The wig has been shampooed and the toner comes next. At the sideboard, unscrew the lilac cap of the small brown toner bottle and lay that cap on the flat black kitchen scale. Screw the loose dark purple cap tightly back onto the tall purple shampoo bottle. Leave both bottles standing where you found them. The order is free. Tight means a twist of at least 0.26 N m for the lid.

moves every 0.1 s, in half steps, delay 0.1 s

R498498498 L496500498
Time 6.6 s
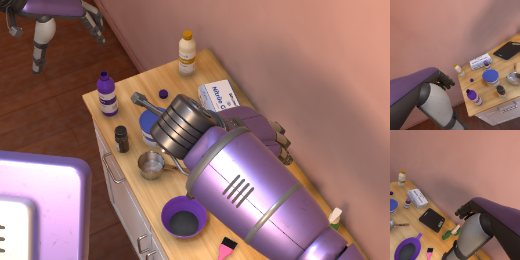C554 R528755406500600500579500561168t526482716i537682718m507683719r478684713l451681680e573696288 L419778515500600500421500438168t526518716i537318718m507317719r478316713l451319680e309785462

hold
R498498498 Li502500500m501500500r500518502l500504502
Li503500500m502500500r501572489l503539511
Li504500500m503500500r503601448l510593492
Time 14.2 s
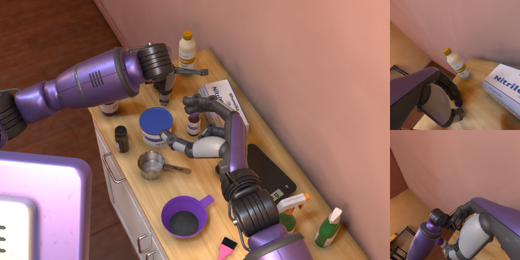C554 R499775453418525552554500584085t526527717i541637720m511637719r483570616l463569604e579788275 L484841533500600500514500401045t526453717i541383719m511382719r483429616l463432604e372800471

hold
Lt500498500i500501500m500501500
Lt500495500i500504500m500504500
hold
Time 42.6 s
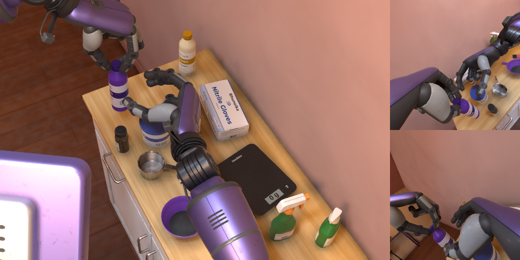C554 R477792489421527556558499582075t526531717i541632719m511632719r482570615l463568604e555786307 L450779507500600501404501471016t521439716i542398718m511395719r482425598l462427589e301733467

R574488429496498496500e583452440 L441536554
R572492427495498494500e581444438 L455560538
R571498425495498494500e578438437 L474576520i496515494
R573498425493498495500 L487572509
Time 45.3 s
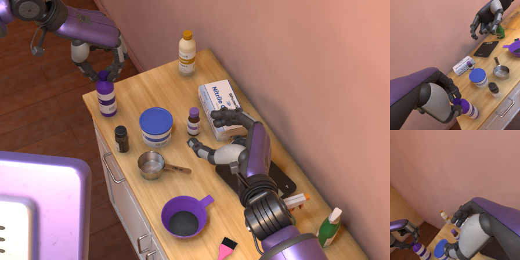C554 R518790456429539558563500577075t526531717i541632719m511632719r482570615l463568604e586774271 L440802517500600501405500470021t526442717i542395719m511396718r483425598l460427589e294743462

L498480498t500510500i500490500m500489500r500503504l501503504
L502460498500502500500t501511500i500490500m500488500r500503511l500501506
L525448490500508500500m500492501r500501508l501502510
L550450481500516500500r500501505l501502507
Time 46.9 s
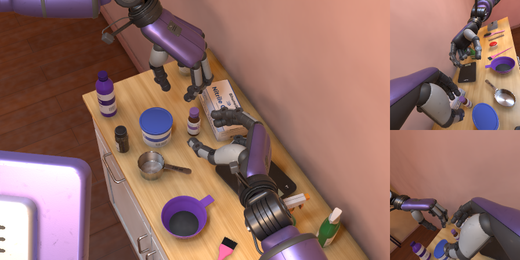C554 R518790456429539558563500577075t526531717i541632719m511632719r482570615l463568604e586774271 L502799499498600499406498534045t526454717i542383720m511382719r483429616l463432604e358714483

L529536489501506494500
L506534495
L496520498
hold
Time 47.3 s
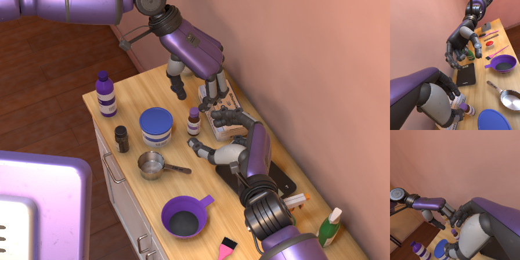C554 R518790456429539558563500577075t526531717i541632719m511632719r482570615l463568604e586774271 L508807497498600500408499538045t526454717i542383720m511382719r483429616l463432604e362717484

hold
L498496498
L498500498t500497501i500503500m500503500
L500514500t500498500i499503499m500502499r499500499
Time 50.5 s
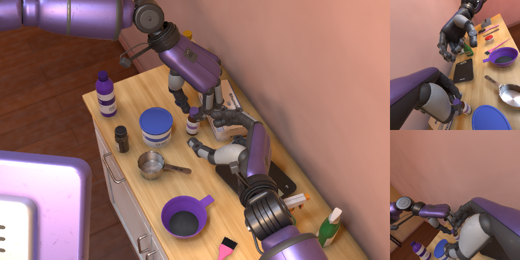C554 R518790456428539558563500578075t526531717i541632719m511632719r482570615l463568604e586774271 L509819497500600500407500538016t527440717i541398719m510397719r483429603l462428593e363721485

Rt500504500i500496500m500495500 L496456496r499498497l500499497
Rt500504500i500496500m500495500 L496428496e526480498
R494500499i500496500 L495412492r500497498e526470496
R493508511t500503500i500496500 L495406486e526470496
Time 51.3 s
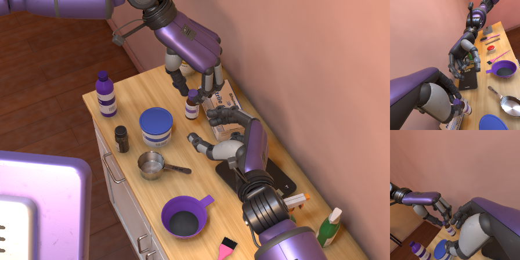C554 R515795464428539557562501578054t527542717i541623719m511621719r483571614l463568603e581775280 L506792491501600501407501537016t527440717i541398719m510397719r483425598l462427589e355711483

R480540568t500498501i500501501m501503501r500500502l500500502 L483486463e514498501
R479534552 L490492479e528502503
R479524538i500502500l501500502 L495496492e537504505
R478514528 Lt501469489e537504505
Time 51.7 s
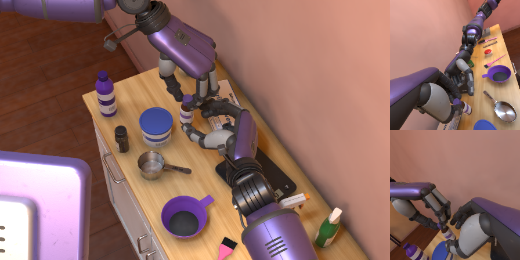C554 R511804477428539557562501578056t527541718i541623720m511624720r483571616l462568604e573778291 L503790485501600501407500537016t527440717i541398719m510397719r483425598l462427589e353711482

R474514520t500499500
R473512517 L496498498
R477510514
R487504507
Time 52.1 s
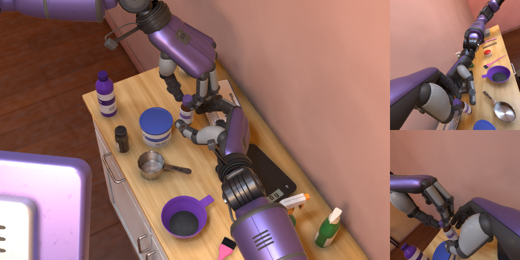C554 R506807482429539558564500577057t526541718i541624719m511624720r483571616l463568604e568782296 L503790485500600500407500538016t526440716i541399719m510397719r483425598l462427589e353711482

R492500501502502500500
hold
hold
hold
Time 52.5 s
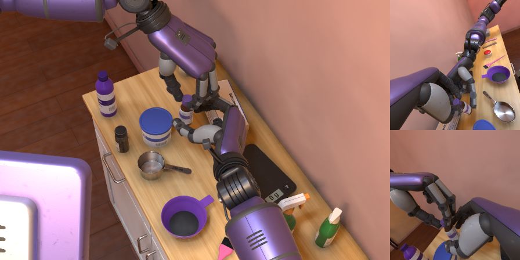C554 R505807483430539560565499576057t526540718i541624719m511624720r483571616l463568604e567784296 L503790485500600500407500538016t526440716i541399719m510397719r483425598l462427589e353711482

hold
hold
R496500498
hold
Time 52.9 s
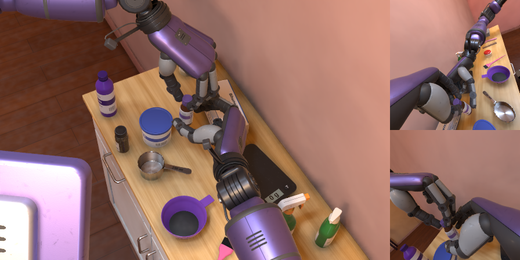C554 R505807483430539560565499576057t526540718i541624719m511624720r483571616l463568604e566785296 L503790485500600500407500538016t526440716i541399719m510397719r483425598l462427589e353711482

hold
hold
R494498497t500505500i500496500m500495500
R492500499i500495500m500494500
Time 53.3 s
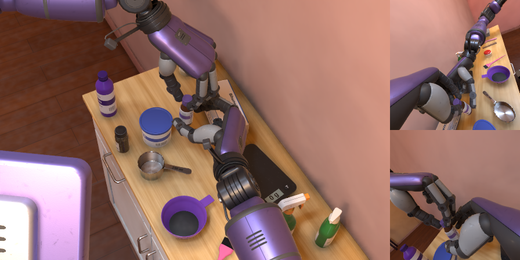C554 R505807484430539560565499576057t526541718i541623719m511624720r483571616l463568604e566784296 L503790485500600500407500538016t526440716i541399719m510397719r483425598l462427589e353711482

Rt500505500i500495500m500494500
Rt500504500i500495500m500494500
Rt500504500i500495500m500494500
Rt500504500i500495500m500494500
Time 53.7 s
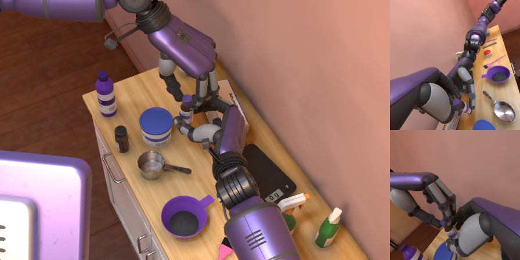C554 R505808484430539560565499576042t527547718i541616719m511615720r483571616l463568604e566785296 L503790485500600500407500538016t526440716i541399719m510397719r483425598l462427589e353711482

Rt499505500i500495500m500494500
Rt499505500i500495500m500498499
Rt499500500i500495500
Rt500508498i500497499m499494498r500500499l500500499
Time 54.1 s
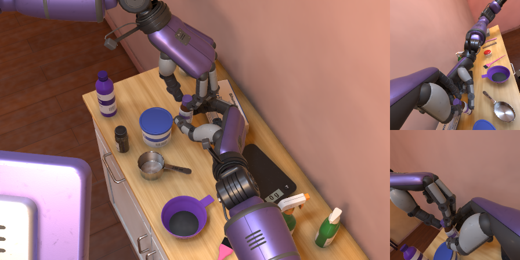C554 R505808484430539560565499576035t526550718i541611720m511611720r483571616l463568604e566785296 L503790485500600500407500538016t526440716i541399719m510397719r483425598l462427589e353711482

Rt502521494i499491497m499488496r500500495l500501496
Rt503534489i498485495m499483494l501501495
Rt503537488i498484495m499482493r500500495l501501496
Ri497483495r500500495l501501496
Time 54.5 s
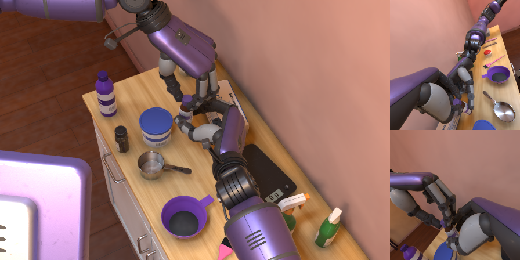C554 R505808484430539560565499576032t527552718i541610719m511610719r483571611l463569600e566785296 L503790485500600500407500538016t526440716i541399719m510397719r483425598l462427589e353711482

Rr500501495l501501496
Rm499482493r500501495l501501496
Rr500501495l500501496
hold
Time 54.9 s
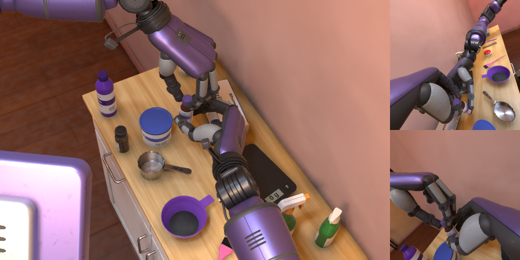C554 R505807484430539560565499576032t526552718i541610719m511609719r483571605l463571594e566785296 L503790485500600500407500538016t526440716i541399719m510397719r483425598l462427589e353711482

Rr499501495l500501496 L498496498500496500500
L498496496500478500500
Rr499502497l500501497 L498496496500458500500e499476494
L498494496502450498500m500517492
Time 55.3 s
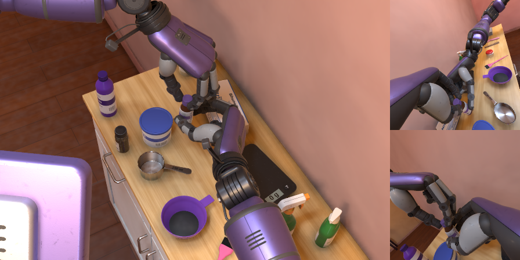C554 R505808484430539560564499576032t526552718i541610719m511610719r482572599l462572590e566784296 L503791485499600499404500527016t524440716i541399719m510397719r483425598l462427589e350708481

Ri498483494r500503499l500501499 L498492496502450498500
L498496496502452498500
L498496496502452500500
L498496496502454502500t506469489e532480499
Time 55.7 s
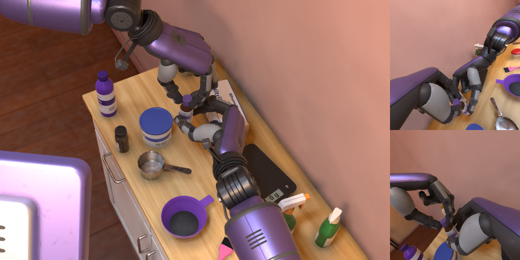C554 R505808484430539559564500577032t526552717i541610719m511610720r483575598l461573589e566784296 L503791485501600499401501488016t524440716i541399719m511396719r483425598l462427589e346702479

L500494496502452502500e541498506
L500496496502450502500e549512512
L500498496502450502500
L500498496502450502500
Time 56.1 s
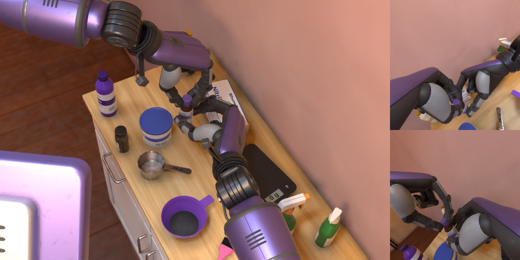C554 R505807484430539559564499576032t526552718i541610719m511610720r483575598l461573589e566784296 L503790485501600499413501451016t526440717i541399719m511397719r483425598l462427589e349703480

L502496496502444502500
L500496496502438504500e602456495
L500496498501436506500
L502496498501428506500e635452484
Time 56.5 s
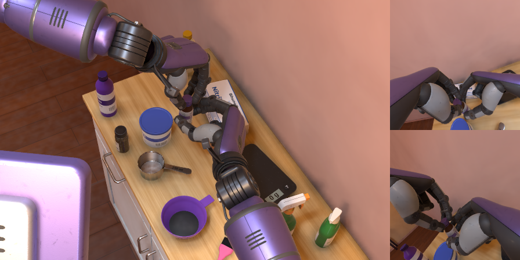C554 R505807484430539559564499576032t526552718i541610719m511610720r483575598l461573589e566784296 L503790485503600500443501418016t526440717i541399719m511397719r483425598l462427589e361696479

L502496496501420506500
L504496496501412506500e666460469
L504494498501404508500
L502496498501402508500e675488458
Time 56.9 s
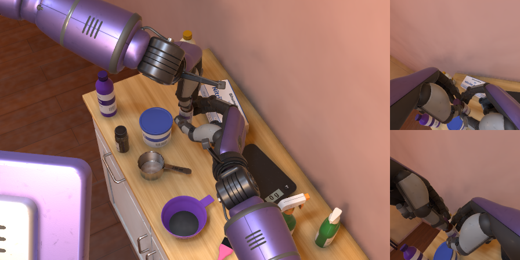C554 R505807484430539560565499576032t526552718i541610719m511609719r483575598l461573589e566784296 L504790485503600499504499400016t526440717i541399719m511398718r483425598l462427589e387687473

L504498498501408508500
L502496496501428506500
L500496496499464506500
L498496496e543512490
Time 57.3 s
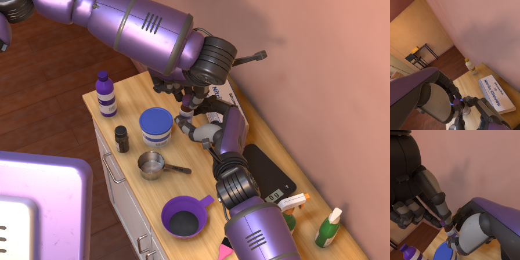C554 R505808484430539560565499576032t526552718i541610719m511609719r483575598l461573589e566785296 L504790485501600501561500421016t527440717i541399719m511398718r483425598l462427589e407688468

Le528506493
hold
hold
Rt502522494i499490497m500489496
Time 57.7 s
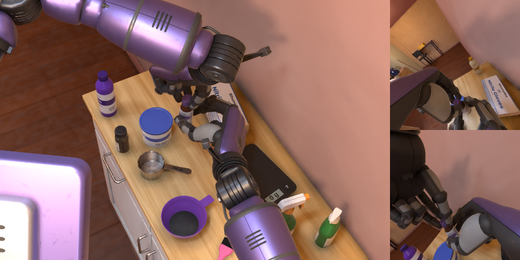C554 R505807484430539560565499576032t526552718i541609719m511609719r483575598l461573589e566784296 L504790485499600500561501421016t527441717i541399719m511398718r483425598l462427589e408687467

Rt500504499i500498499m500498499 L498496498500500498500
Rt500499500i500501500m500501500
Rt500498500i500503500m500502500
Rt500497500i500503500m500504500
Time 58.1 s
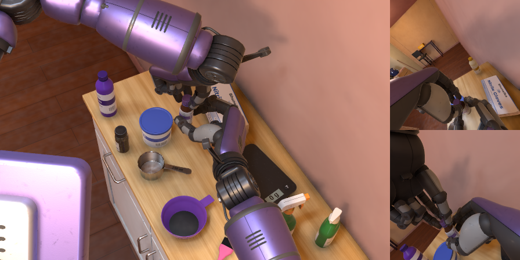C554 R505807484430539560565499576036t526549718i542611719m511611719r483575598l461573589e566784296 L504790485500600501561501421016t527440717i541399719m511398718r483425598l462427589e408686467

Rt500495500i500506500m500508500r500499503l500499502
Rt500487500i500514500m500515500r500497508
Rt500487500i500515500m500515500r500498505l501497509
Rr500497511l503495508
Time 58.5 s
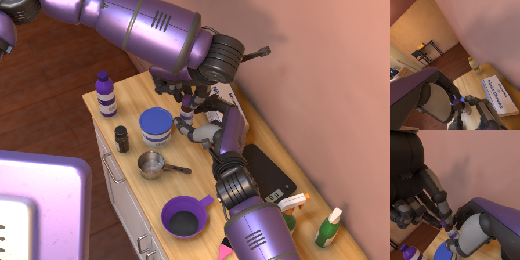C554 R505808484430539560565499576058t526539718i542623719m511624719r483573604l461572591e566785296 L504790485500600500561500421016t527440717i541399719m511398718r483425598l462427589e408687468

Rt500497500l502498508
Rr500499508l501499507
Rl500500503
Rl500500503
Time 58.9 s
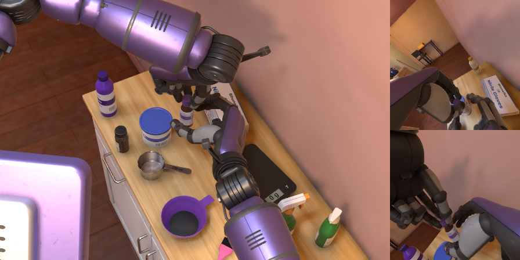C554 R505808484430539560565499576070t526534718i542629719m511630719r483570614l463568603e566785296 L504790485500600500561500421016t527440717i541399719m511398718r483425598l462427589e407687468

hold
Rr500500501
hold
R499496492l501500500
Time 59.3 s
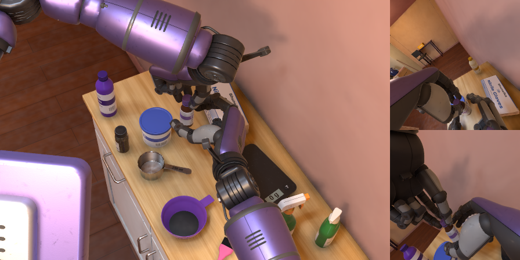C554 R505808484430539560565499576070t526534718i542629719m511630719r483570616l462569604e566785296 L504790485500600500561500421016t527440717i541399719m511398718r483425598l462427589e407687468

R510486479
R523474462
R533462443
R531460425498498500500 L502498502
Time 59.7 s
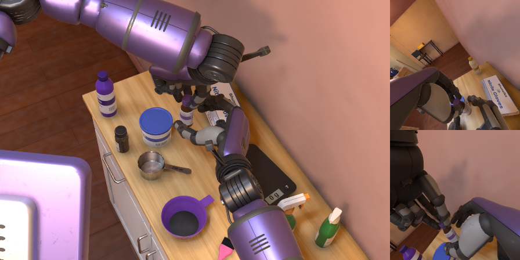C554 R510804478431539561566499575070t526534718i542629719m511630719r483570616l463569604e572784289 L504790485500600500561500421016t527440717i541399719m511398718r483425598l462427589e408687468

R518464410498498498500 L508504517
R501470400498498498500 L515516533t501468489
R486478395496496498500e546484430 L521534548
R480482395496496498500e542480432 L519556549
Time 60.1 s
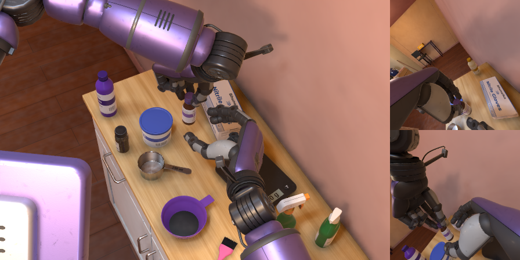C554 R516796459434541563569499572070t526534718i542630719m511630719r483570616l463569604e581786272 L507792490499600499561500421016t526440717i541399719m511398718r483425598l462427589e411690468

R478484396494496499500 L511578531
R476484396494494499500 L503586510e539552504
R478482394496492498500 L498578500
R482482393496494498500 L500558498
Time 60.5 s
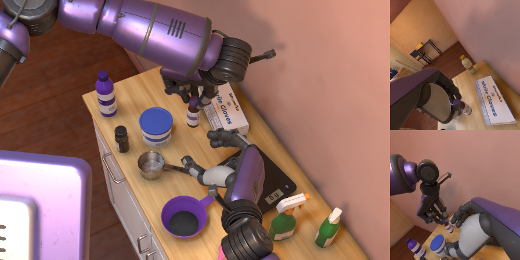C554 R514791436438543565572499570070t526534718i542630719m511630719r483570616l463569604e587787256 L509809496498600499562500421016t526440717i541399719m511397718r483425598l462427589e415699470

R482482395494494497500 L498538498
R480482395494494497500 L498522498
R482480395494496497500e529462425 L496516498
R484482397494496499500 L498512496
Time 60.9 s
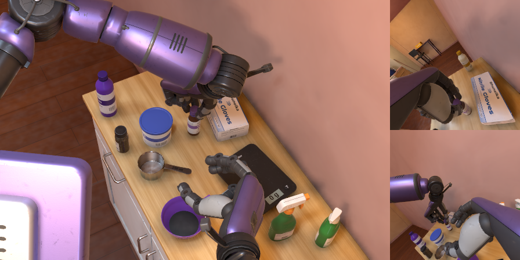C554 R512787413440546566574499568070t526534718i542630719m511630719r483570616l463569604e592785240 L510818497499600500561501421016t526440717i541399719m511397718r483425598l462427589e416702471

R485484403494496499500
R486488415494496497500
R488490439
R491494465
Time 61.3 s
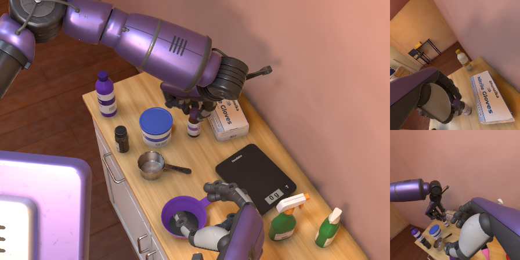C554 R511783393443549566575499566070t526534718i542629719m511630719r483570616l463569604e594781227 L510819496500600500561500421016t526440717i541399719m511397718r483425598l461427589e416703471

R493498485496494500500
hold
hold
hold
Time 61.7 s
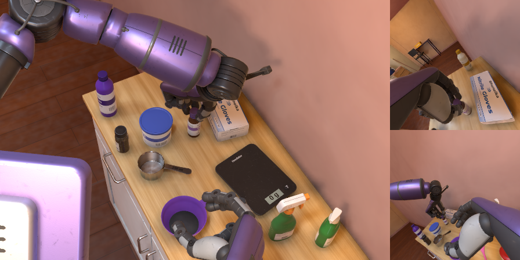C554 R510783390441549564574501567070t526534718i542629719m511630719r483570616l463569604e595779225 L510819496500600500561500421016t526440717i541399719m511397718r483425598l461427589e416703471

hold
hold
R498498500
hold
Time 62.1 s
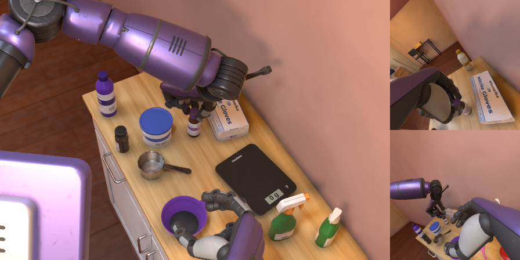C554 R510783390441550564574501568070t526534718i542629719m511630719r483570616l463569604e595779225 L510819496500600500561500421016t526440717i541399719m511397718r483425598l461427589e416703471

hold
hold
Lt502480494i498509497m500510496
L498498498500502500500t500497499i500502499m500502499
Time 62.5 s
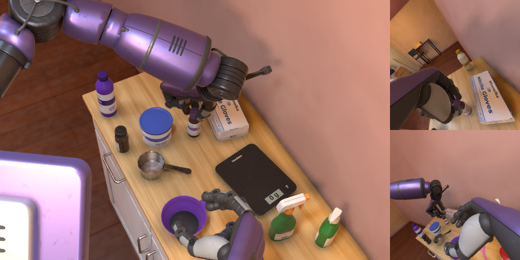C554 R510783390441550564573501568070t526534718i542629719m511630719r483570616l463569604e595779225 L510819496500600500561500421016t526440717i541399719m511397718r483425598l461427589e416703471

Lt500501500i500499500m500499500l500500501
L498500498500506500500t500502500i500498500m500498500l500500501
L498498498500530500500t500502500i500497500m500497500l501500500e494502503
L496498498500558500500t500505500i500492500m500493500r500501502l501501502
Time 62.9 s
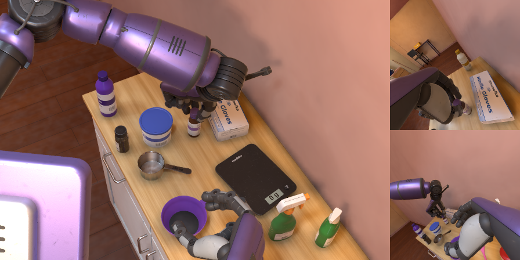C554 R510783390441550564574501568070t526534718i542629719m511630719r483570616l463569604e595779225 L510819496500600500557500418021t526443717i542397719m511396718r483425598l461427590e414701471

L494496499500578498500t500508500i500489500m500490500r500501506e430494525
L494494499500590498500t500504500m500493500r500502506l501503509
L494492497500596496500i500497501m500498501r500503511l501502506e390510532
L494496497500594496500e384522531
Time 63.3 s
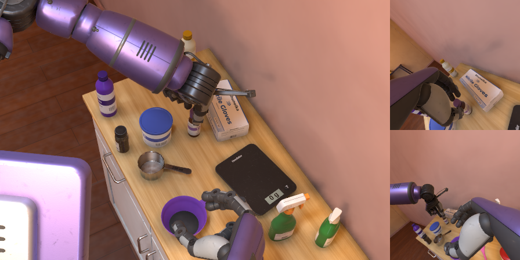C554 R510782390441550564573501568070t526534718i542629719m511630719r483570616l463569604e595779225 L510819496498600500498500400038t526450717i542386719m511386719r483427605l462430596e392699477

L494496499498586496500i500501500r500501508l501500503
L494494499497578494500e409532518
L494494499497568494500r500500503l500500503
R498498498 L494492501497558492500l500500503e450518507
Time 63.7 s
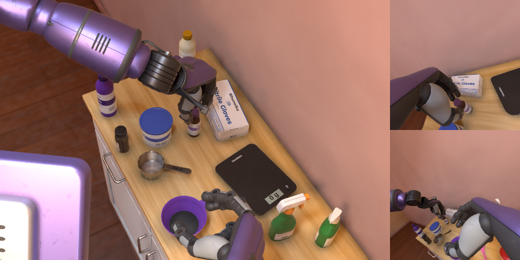C554 R510783390441550564574501568070t526534718i542629719m511630719r483570616l463569604e595779225 L509819496497600501438499422036t526449717i542387719m511387719r483429614l462430600e369703481

L496492502497550494500e468508503
L496494502497548494500l501501502e480514504
L496496500499544494500l501501502
L496496502499540494500
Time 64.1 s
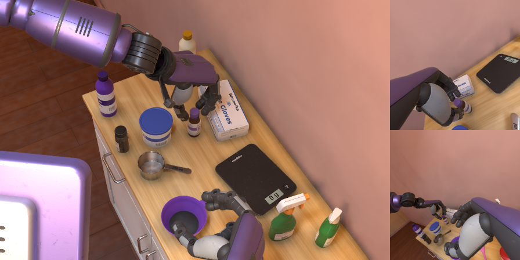C554 R510782390441550564574501568070t526534718i542629719m511630719r483570616l463569604e595779225 L509818496498600500412498453036t526449717i542387719m511387719r483429615l462431603e360704481

L496496502500540496500e501542512
L498496502498538496500e501562516
L496496502498538496500e508574517
L496498502498540498500e516578517
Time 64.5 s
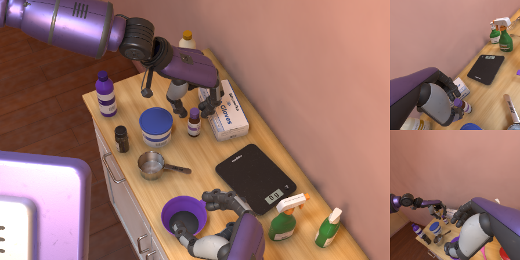C554 R510782390441550564574501568070t526534718i542629719m511630719r483570616l463569604e595779225 L509818496499600501401499483036t526449717i542387719m511387719r483429615l463431604e356714483

L496498502498542496500e521574514
L498498500498542496500
L496500500498542498500
L498496500498546498500
